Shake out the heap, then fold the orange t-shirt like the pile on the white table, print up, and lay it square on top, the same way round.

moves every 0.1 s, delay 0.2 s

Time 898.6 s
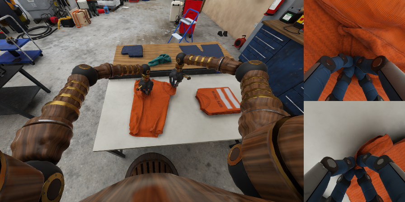C555 R555678419500600500401500489000t500491680i514502680m499511682r488504680e615576339 L487695409500600500401500489000t500509679i512496680m499489682r487496680e417582342 E495555

L498497499
L497493500
L495488502
L493484503
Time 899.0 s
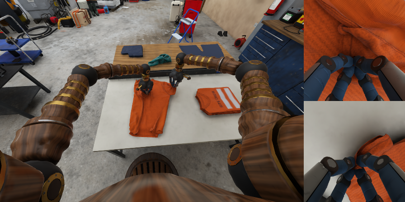C555 R555678419500600500401500489000t500491680i514502680m499511682r488504680e615576339 L486694409500600500401500489000t500509679i512496680m499489682r487496680e417582342 E495555

L491479504e497490501
L489476505e496488501
L488474506e495488500
L489474505e496488500
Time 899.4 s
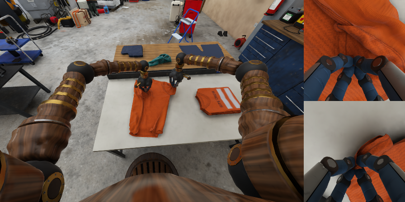C555 R555678419500600500401500489000t500491680i514502680m499511682r488504680e615576339 L483685411500600501401500489000t500509679i512496679m499489682r487496680e413576342 E495555

L493483502e499495500
Le504502501
L499500499
hold
